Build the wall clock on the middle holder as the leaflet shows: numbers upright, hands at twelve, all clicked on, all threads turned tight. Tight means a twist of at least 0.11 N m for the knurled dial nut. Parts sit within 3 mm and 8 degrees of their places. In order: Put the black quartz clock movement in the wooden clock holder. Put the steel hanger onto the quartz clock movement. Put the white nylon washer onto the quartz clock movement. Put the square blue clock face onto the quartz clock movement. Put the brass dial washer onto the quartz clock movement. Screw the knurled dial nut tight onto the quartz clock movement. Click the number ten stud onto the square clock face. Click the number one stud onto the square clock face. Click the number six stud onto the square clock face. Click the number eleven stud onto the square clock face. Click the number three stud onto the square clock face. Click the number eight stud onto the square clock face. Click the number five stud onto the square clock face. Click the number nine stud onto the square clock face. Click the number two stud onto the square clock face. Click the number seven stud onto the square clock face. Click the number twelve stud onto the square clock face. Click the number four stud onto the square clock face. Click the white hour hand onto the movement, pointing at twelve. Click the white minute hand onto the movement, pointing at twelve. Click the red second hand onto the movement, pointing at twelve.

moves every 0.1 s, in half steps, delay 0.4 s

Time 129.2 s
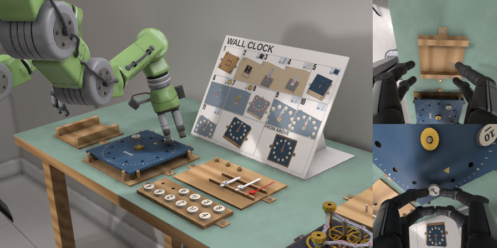C520 R485632591519598502487501599017t519483632i518516631m482506627r482493627e444569518 L416619633500600500577500564080t518548647i518452647m482452646r482548646e376580571

R499506497t500504498m500503501r500497501
R499506497
R499506497t499505497i500492496m500499500r500501499
Rt499507496i500490495m500496498r500504498
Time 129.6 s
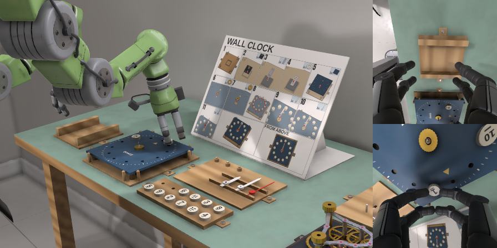C520 R485633591519598502489500599017t519483632i518516631m482508628r482492628e444569517 L416619633500600500577500564080t518548647i518452647m482452646r482548646e376580571

Rt500510495i500486493m500492496r500508496
R500504496t500511494i500485492m500492495r500508495
Rm500494497r500506497
R499502495t500509495i500487493m500496498r500504498
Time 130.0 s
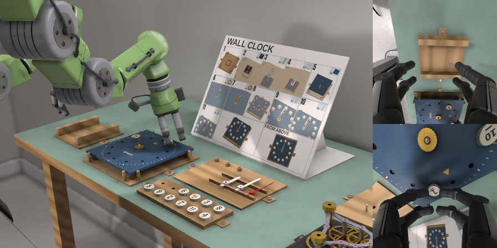C520 R485633591519598503489500599017t518482631i518516631m482509628r482490628e444569518 L416619633500600500577500564080t518548647i518452647m482452646r482548646e376580571

R499498495t500509496i500488495m500497499r500503499
R500494496t500508496i500489495m500499499r500502499
R499490497t500507496i500491496m500500501r500501500
R499490497t500505497i500492496m500502501r500498501
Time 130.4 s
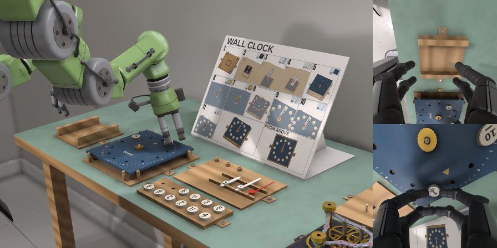C520 R485633591518598503489500599017t518482631i518516630m482506627r482493627e444569518 L416619633500600500577500564080t518548647i518452647m482452646r482548646e376580571

Ri500494497m500503501r500497501
R501496498t501504498i500495498m500503501r500497501
Rt501503498m500503501r500497501
Rt500504498i500494498m500501501r500499501
